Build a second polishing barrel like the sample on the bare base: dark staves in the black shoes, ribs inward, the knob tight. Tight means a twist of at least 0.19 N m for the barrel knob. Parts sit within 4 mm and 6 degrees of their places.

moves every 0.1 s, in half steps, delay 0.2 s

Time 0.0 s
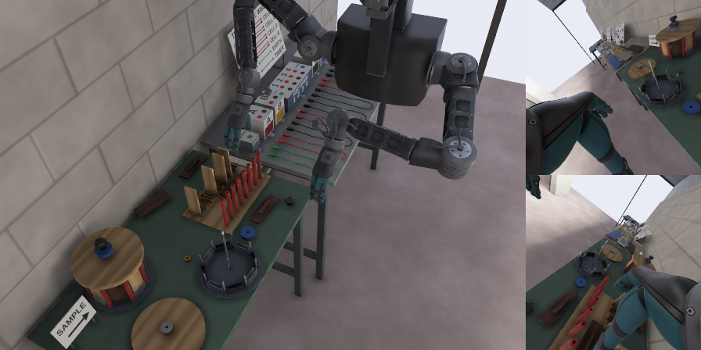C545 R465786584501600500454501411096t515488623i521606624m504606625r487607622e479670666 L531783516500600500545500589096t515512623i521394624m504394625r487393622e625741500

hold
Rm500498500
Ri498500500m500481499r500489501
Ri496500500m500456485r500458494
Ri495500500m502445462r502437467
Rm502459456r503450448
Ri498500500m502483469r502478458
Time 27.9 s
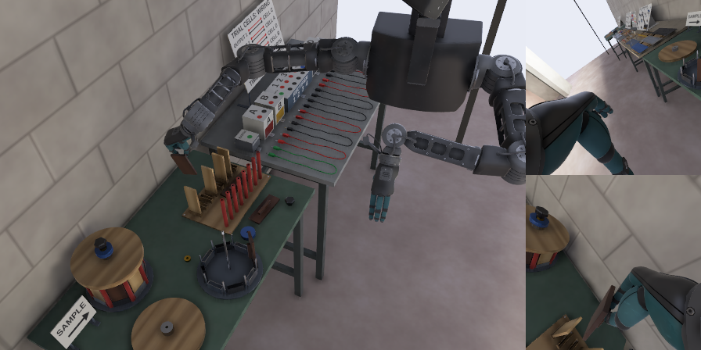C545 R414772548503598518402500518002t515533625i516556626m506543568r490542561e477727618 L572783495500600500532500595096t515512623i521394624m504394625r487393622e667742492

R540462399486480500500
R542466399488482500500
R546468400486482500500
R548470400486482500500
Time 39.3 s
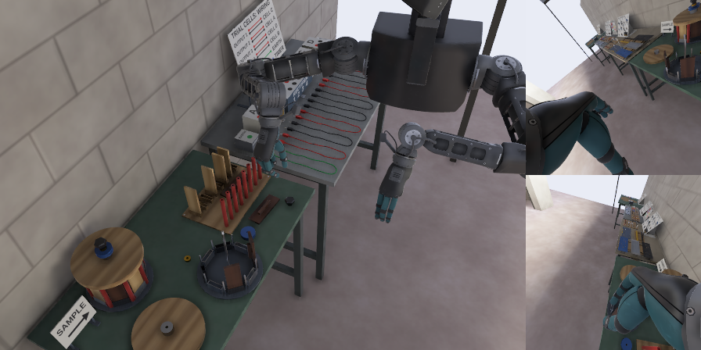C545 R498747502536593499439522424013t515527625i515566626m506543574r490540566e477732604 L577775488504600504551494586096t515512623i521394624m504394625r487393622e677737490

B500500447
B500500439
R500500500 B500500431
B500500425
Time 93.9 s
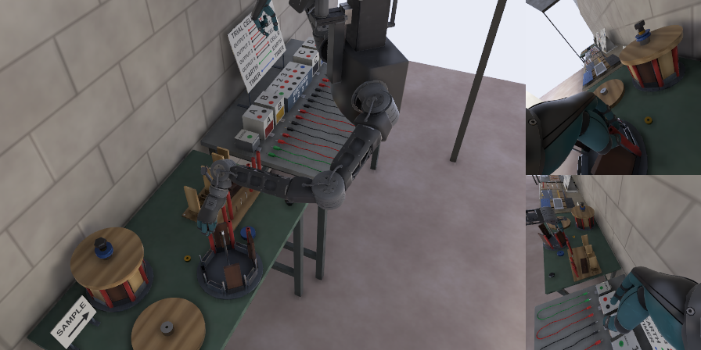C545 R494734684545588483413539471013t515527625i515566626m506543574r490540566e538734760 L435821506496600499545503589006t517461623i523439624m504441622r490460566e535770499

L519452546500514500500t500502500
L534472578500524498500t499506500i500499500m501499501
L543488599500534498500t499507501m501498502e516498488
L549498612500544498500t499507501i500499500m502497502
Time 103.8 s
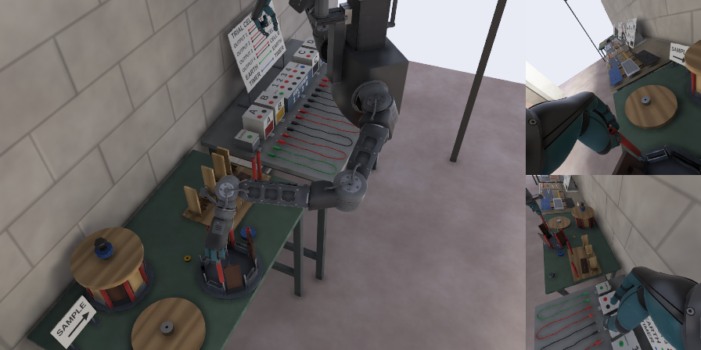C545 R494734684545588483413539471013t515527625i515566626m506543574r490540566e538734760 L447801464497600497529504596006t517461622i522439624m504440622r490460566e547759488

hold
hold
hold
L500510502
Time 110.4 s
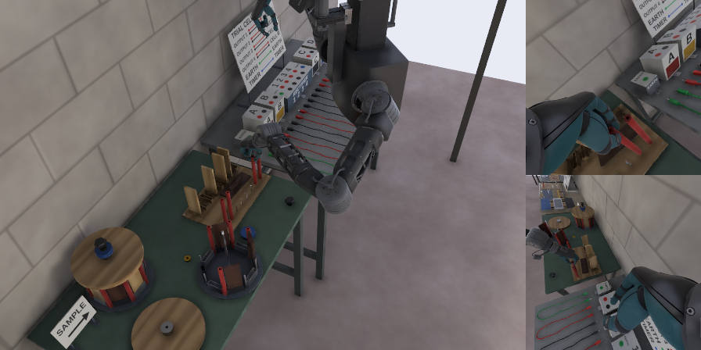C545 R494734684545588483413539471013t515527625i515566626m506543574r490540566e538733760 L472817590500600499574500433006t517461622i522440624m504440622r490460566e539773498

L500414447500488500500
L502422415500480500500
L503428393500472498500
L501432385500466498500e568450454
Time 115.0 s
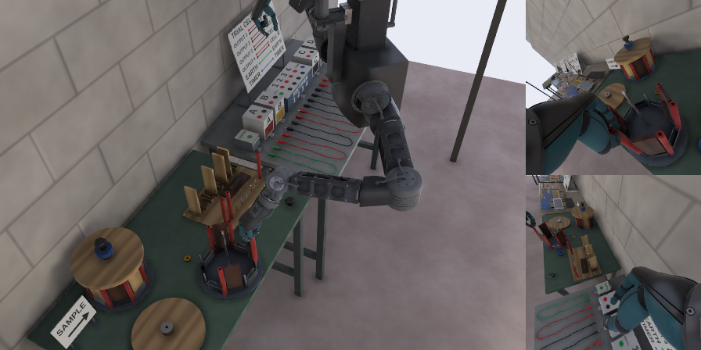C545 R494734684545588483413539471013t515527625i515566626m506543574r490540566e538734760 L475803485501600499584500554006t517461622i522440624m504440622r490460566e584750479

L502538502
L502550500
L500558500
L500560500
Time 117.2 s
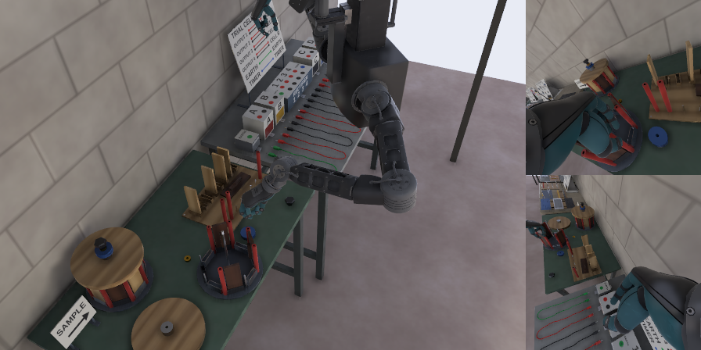C545 R494734684545588483413539471013t515527625i515566626m506543574r490540566e538734760 L475809516499600498599501516017t516469623i523436625m505436624r490460566e581752479

L504498625500572500500i500499500
L504498625502570500500e435520513
L502498623502570498500m501500500e422520519
L500498625500570500500e413524527
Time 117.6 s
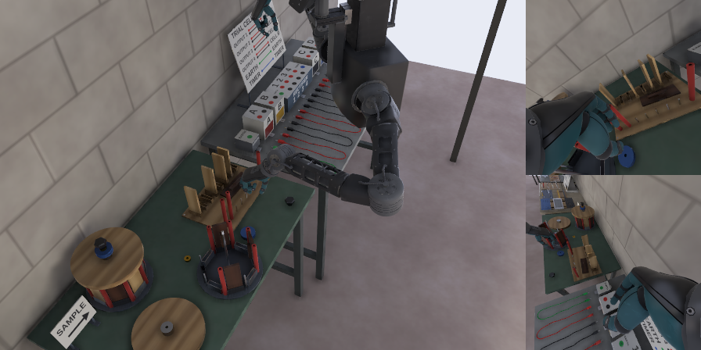C545 R494734684545588483413539471013t515527625i515566626m506543574r490540566e538734760 L476809542499600498594500467025t515473624i524434625m506433625r490460566e572757481

L503498629500570500500e404526536
L503500633502564500500
L503500631500558500500
L504506623500550500500
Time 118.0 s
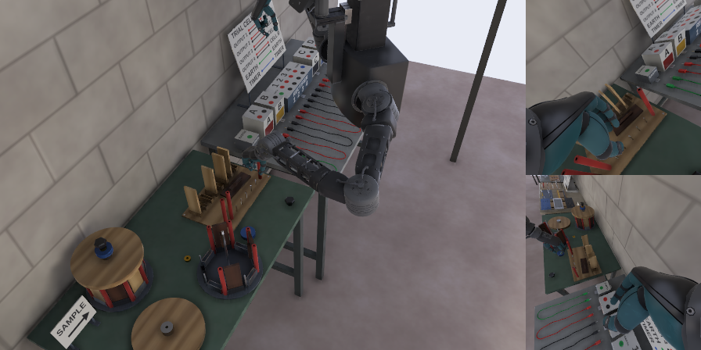C545 R494734684545588483413539471013t515527625i515566626m506543574r490540566e538733760 L476809564500600499572500430026t515474624i524433625m507433625r490460566e554762486

L504514609500540500500
L503534576502526500500
L500548544502512500500
L500550516500504500500
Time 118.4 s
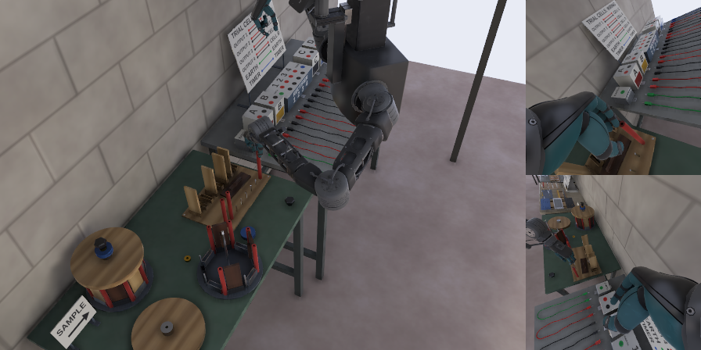C545 R494734684545588483413539471013t515527625i515566626m506543574r490540566e538733760 L476811593500600499536499407026t515474624i524433625m507433625r490460566e535767498

L501540504
L500522500
hold
hold
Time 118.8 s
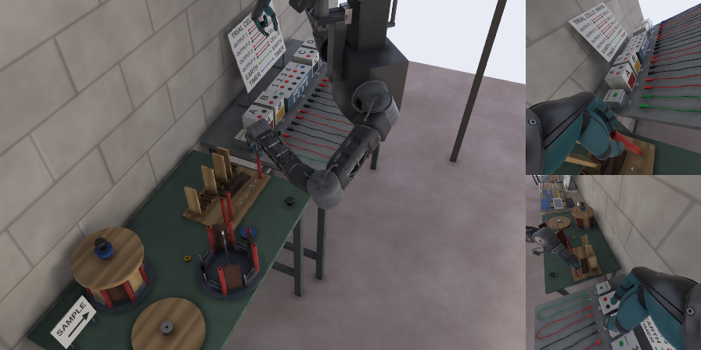C545 R494734684545588483413539471013t515527625i515566626m506543574r490540566e538733760 L476819599500600499531499405026t515474624i524433625m507433625r490460566e532772502

hold
Lt500496500i498502500m499502500
Lt501490498i499505499m499505498
Lt501490498i499505499
Lt501490498i500505499m499505498
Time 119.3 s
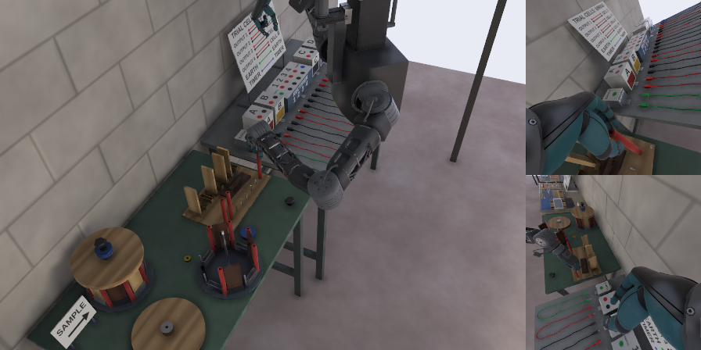C545 R494734684545588483413539471013t515527625i515566626m506543574r490540566e538733760 L476821599500600499531499405024t515473624i523433625m506433625r490460566e533773502

Lt501492498i499505499m499504498
Lt501491498i499505499m499504498
Lt501490497m499504498
Li500505498m499504498
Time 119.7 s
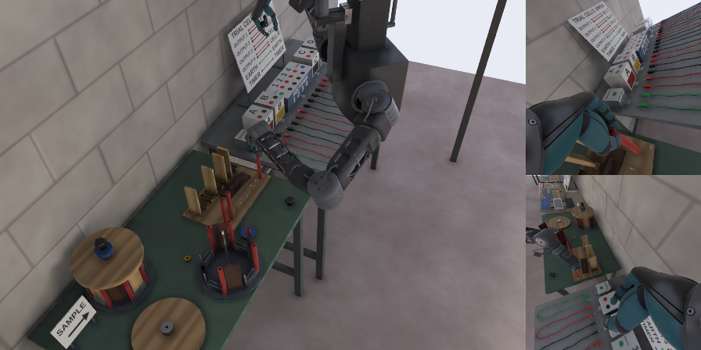C545 R494734684545588483413539471013t515527625i515566626m506543574r490540566e538733760 L476821599500600499531499405009t516462623i522439624m505438623r490460566e533773502

Lt500492497
hold
Lt499493497i499503499
hold
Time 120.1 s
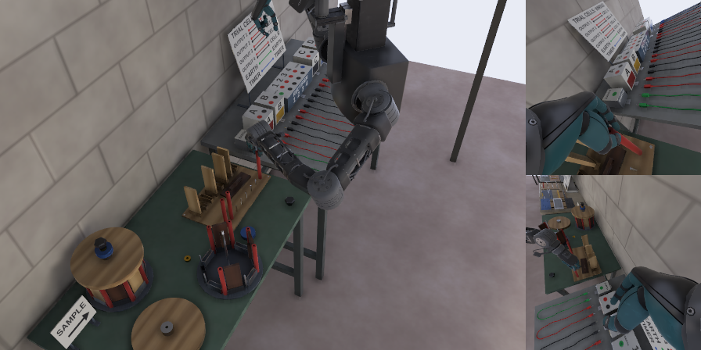C545 R494734684545588483413539471013t515527625i515566626m506543574r490540566e538733760 L476821599500600499531499405005t517460622i522442623m503439622r490460566e533773502

L500496500
L500474500
L500446498e491470493
L495424491
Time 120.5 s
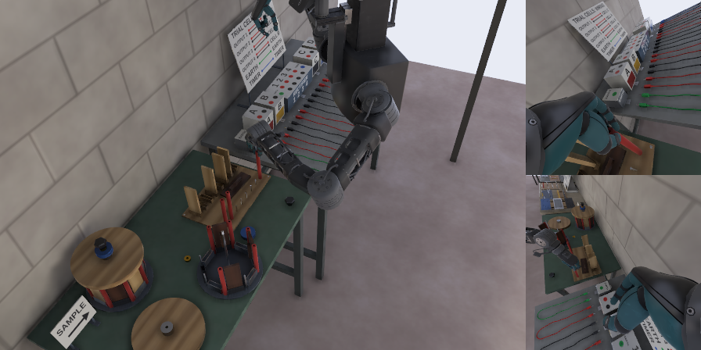C545 R494734684545588483413539471013t515527625i515566626m506543574r490540566e538733760 L476820599500600499531499405005t516460622i522442623m503438622r490460566e533773502

L489416479
L479420451
L468428420
L458436395500502498500
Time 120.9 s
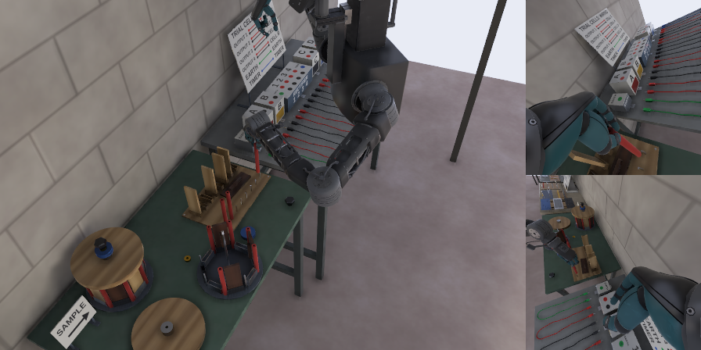C545 R494734684545588483413539471013t515527625i515566626m506543574r490540566e538734760 L475807597500600499531500405005t516460622i522442623m503438622r490460566e531766500

L455442387
L457448383500502500500
L462452380500502500500
L468458375500504500500e527474478
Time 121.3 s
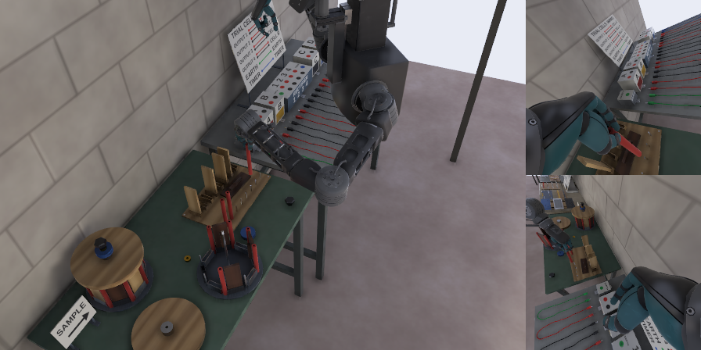C545 R494734684545588483413539471013t515527625i515566626m506543574r490540566e538734760 L468793578500600500530499405005t516460622i522442623m503438622r490460566e537760494

L471464373
L477468370498502500500
L483472369498502500500
L487478369498504500500
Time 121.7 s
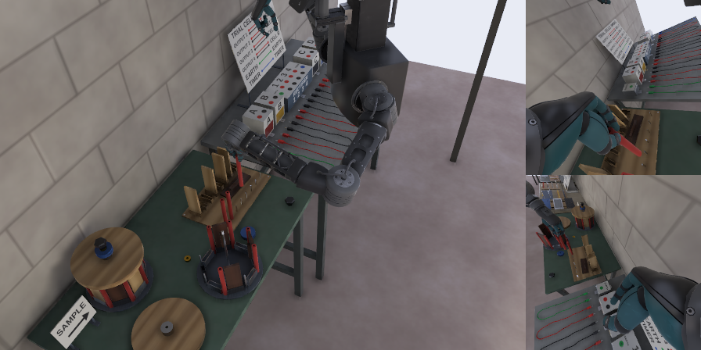C545 R494734684545588483413539471013t515527625i515566626m506543574r490540566e538734760 L461784552500600500528500404005t516460622i522442623m503438622r490460566e542755490

L491482368e511484492
L497486365500502498500e511480492
L502490364500502498500
L509500365498504500500
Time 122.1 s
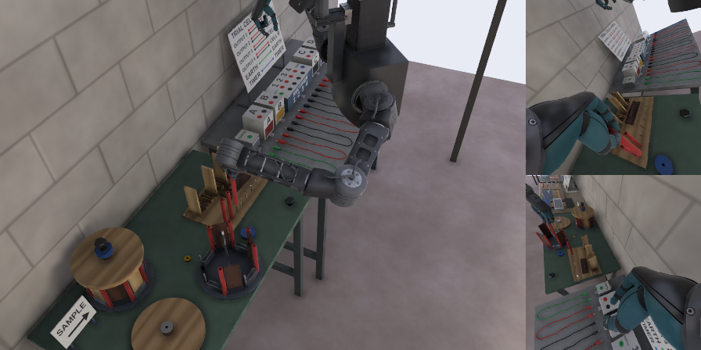C545 R494734684545588483413539471013t515527625i515566626m506543574r490540566e538733760 L459780526500600500526500403005t516460622i522442623m503438622r490460566e546753488

L513502367
L519512368498502500500
L526522371
L527542381498502498500e488492504
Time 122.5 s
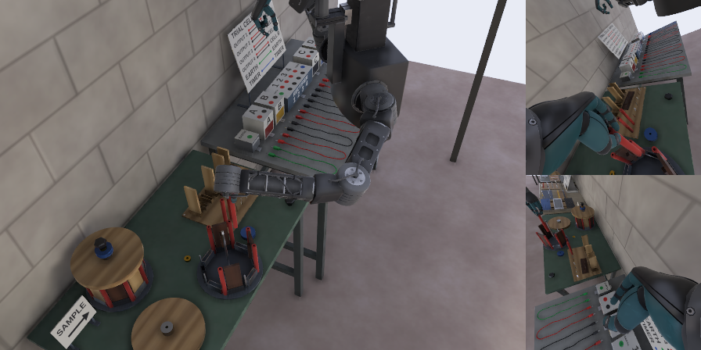C545 R494734684545588483413539471013t515527625i515566626m506543574r490540566e538734760 L460779501500600500524500403005t516460622i522442623m503438622r490460566e547751487

L523558396
L516570427
L508572460
L502556488
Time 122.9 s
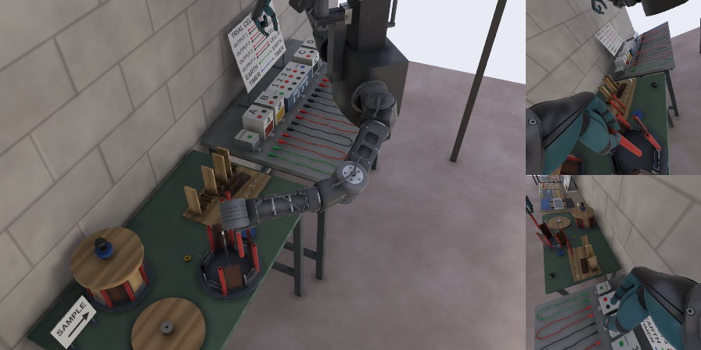C545 R494734684545588483413539471013t515527625i515566626m506543574r490540566e538733760 L466786473501600500523500403005t516460622i522442623m503438622r490460566e545750488

L500536498
L498516500
hold
L500500500
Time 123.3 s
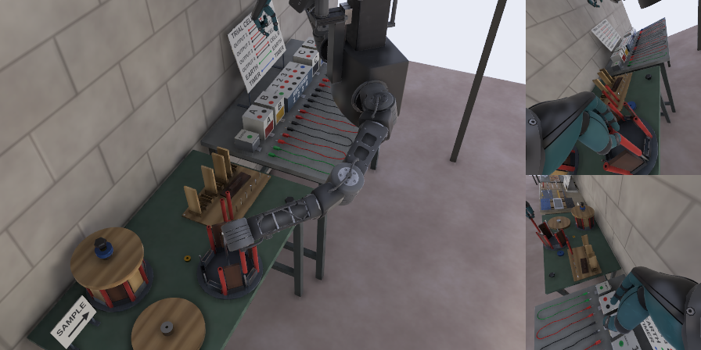C545 R494734684545588483413539471013t515527625i515566626m506543574r490540566e538733760 L467797468501600500523500403005t516460622i522442623m503438622r490460566e544753489

hold
hold
L496502501502500500500
L494504499502500498500
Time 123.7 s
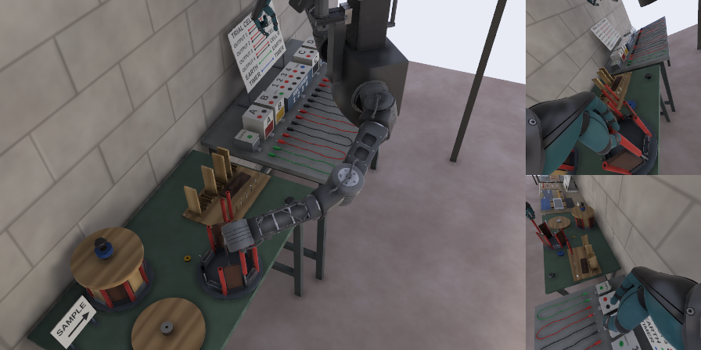C545 R494734684545588483413539471013t515527625i515566626m506543574r490540566e538733760 L467798468501600499523499403005t516460622i522442623m503438622r490460566e544753489

L492506499502500498500
L494506499502500498500
L496508501
L498510500
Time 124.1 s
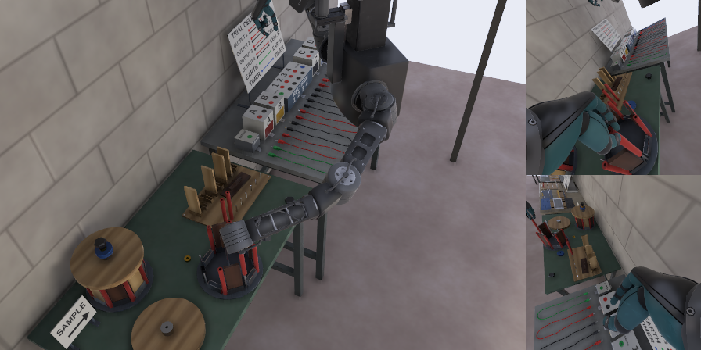C545 R494734684545588483413539471013t515527625i515566626m506543574r490540566e538733760 L466799468502600500523500403005t516460622i522442623m503438622r490460566e541753490

L500512500
L500512500
L500512500
L500514500
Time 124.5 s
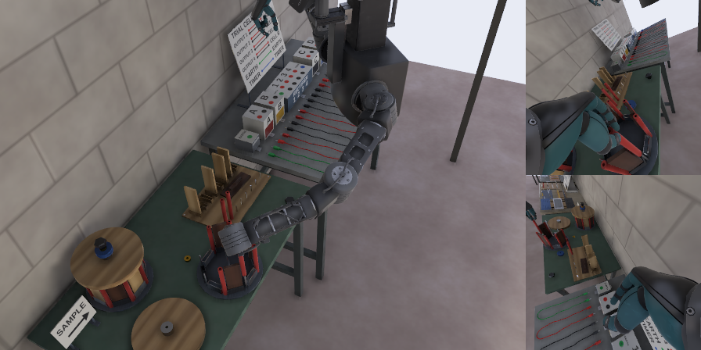C545 R494734684545588483413539471013t515527625i515566626m506543574r490540566e538733760 L466801468502600501523500403005t516460622i522442623m503438622r490460566e540754491

hold
hold
hold
hold
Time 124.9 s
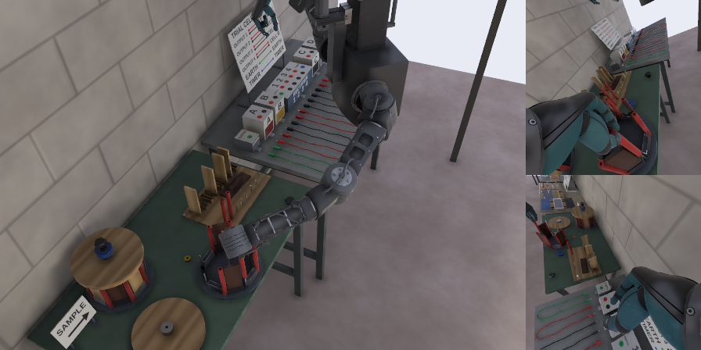C545 R494734684545588483413539471013t515527625i515566626m506543574r490540566e538733760 L466803468503600501523500403005t516460622i522442623m503438622r490460566e540755491

hold
L503508495502500502500
L507520493505500505500
L507536493
L504548497502500502500
L498558500
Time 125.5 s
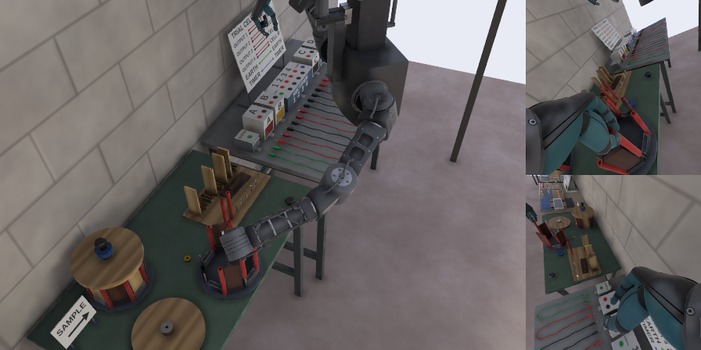C545 R494734684545588483413539471013t515527625i515566626m506543574r490540566e538733760 L466805468501600502523502403005t516460622i522442623m503438622r490460566e540755491

L498562500
L500552500
L502538500
L500520500
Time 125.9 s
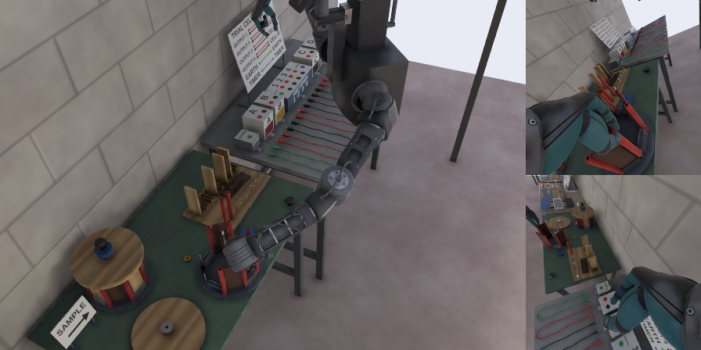C545 R494734684545588483413539471013t515527625i515566626m506543574r490540566e538733760 L467816467500600504523503403005t516460622i522442623m503438622r490460566e538759494

hold
hold
hold
Lt500495498i500502499m500503499
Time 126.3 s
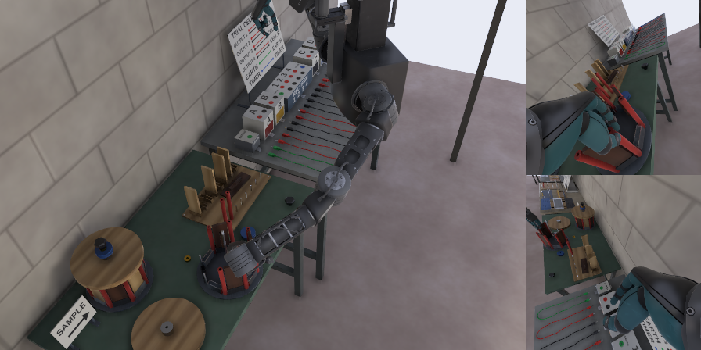C545 R494734684545588483413539471013t515527625i515566626m506543574r490540566e538733760 L467821467500600503523503403005t516460622i522442623m503438622r490460566e536761495

L500496500t500498500i500501500m500501500
L500476500t500501500i500499500m500499500
L501454504t500503500i500497500m500497500
L501448524500502500500e540486470
L504458554500506500500e558492465
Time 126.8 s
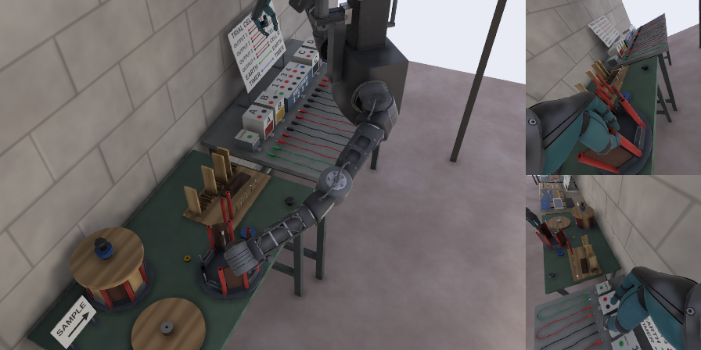C545 R494734684545588483413539471013t515527625i515566626m506543574r490540566e538733760 L467819467500600503523503403007t516461622i522441623m503438623r490460566e537761494

L507474590500510500500t500505501i500499501m501500501
L509486606500510500500t499508502i501497502m502500502
L507494576502508500500t499508502i501496502m502499502
Lt499506501i501496501m502498501
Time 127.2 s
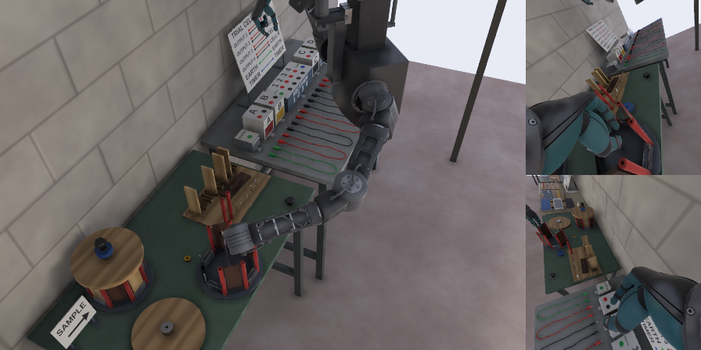C545 R494734684545588483413539471013t515527625i515566626m506543574r490540566e538733760 L467811477500600502519502402012t516464622i522438623m503435623r490460566e548759488

L500498502i501497500
Lt500502500
hold
L499500508t500499500m501499500
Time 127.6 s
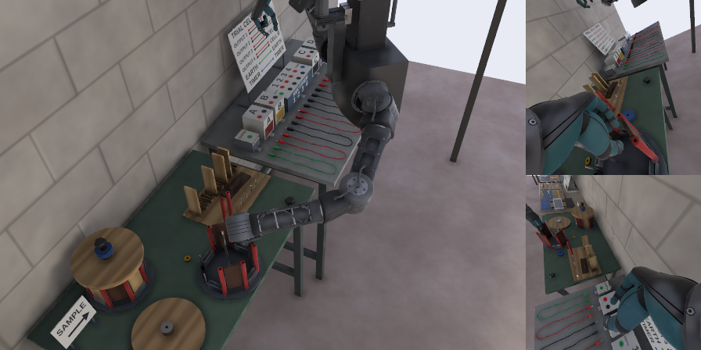C545 R494734684545588483413539471013t515527625i515566626m506543574r490540566e538733760 L468810487500600503516503401024t515472624i523433625m506433625r490460566e552760486

L499500551500508500500t500495499i500502500m500501500r500500499
L502500597498514500500t500499500r499500500
L500500625498520500500t500497500i500501500m500501500e504504499
L495498630500520500500t500502500i500499500m500499500
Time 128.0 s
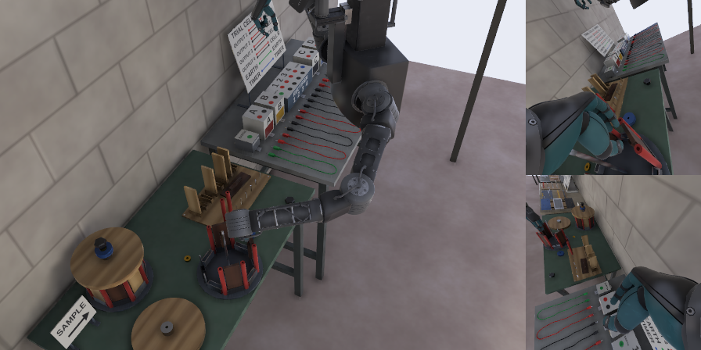C545 R494734684545588483413539471013t515527625i515566626m506543574r490540566e538733760 L468810493501600503512503401022t515470624i524434625m506433625r490460566e552761486

L486496629500522500500t500497500i500501500m500501500r501500500
L482498628500522500500t500502500i500501500r501500500
L476498629500524500500i500501500
L474498627500524500500e437510537
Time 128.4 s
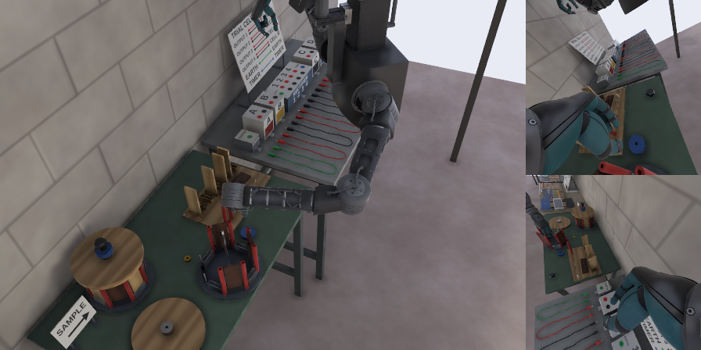C545 R494734684545588483413539471013t515527625i515566626m506543574r490540566e538733760 L467809519501600501498501400020t515470624i524435625m506434625r490460566e551762487

L469498624500524500500e430506545
L465498622500522502500e427508553
L461498623500522502500e420508564
L457498623498522500500e420502574
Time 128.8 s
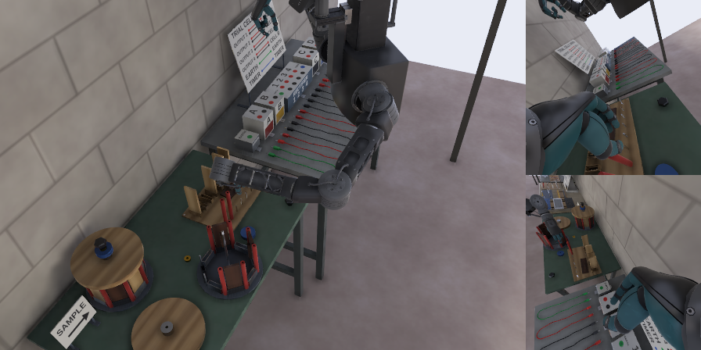C545 R494734684545588483413539471013t515527625i515566626m506543574r490540566e538733760 L461809545501600501481501402022t515472624i524435625m506435625r490460566e538765495

L451498618498522500500e418498587
L446498617500520502500e417492597
L442500614500518502500
L439504610498516502500
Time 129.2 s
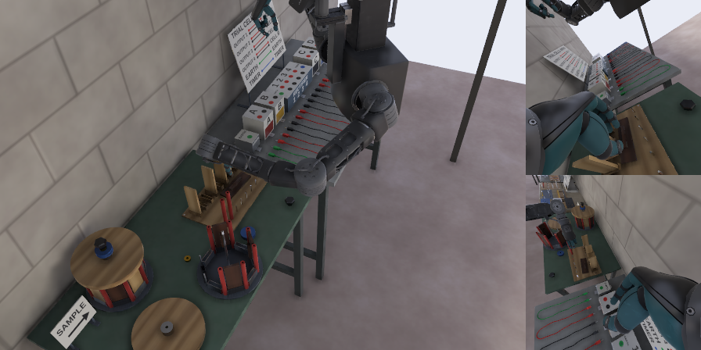C545 R494734684545588483413539471013t515527625i515566626m506543574r490540566e538733760 L451809569501600500466500406022t515472624i524435625m506435625r490460566e521766510

L442510599498512502500
L452518586500510502500
L467538553
L484552527500502500500
